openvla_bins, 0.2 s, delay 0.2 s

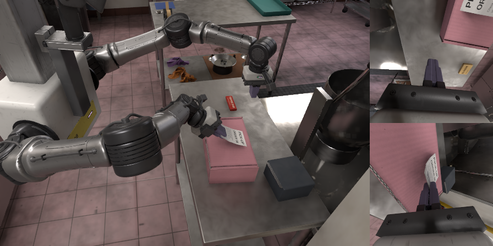R 127 32 899, 76 44 48, 64 -58 -50, 0. L 258 -116 982, 0 73 69, -100 3 -4, 0. Base. Camera 778, 0 -73 -69

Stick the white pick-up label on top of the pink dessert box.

125 134 134 128 128 128 0 128 128 128 128 128 128 0 128 128 128
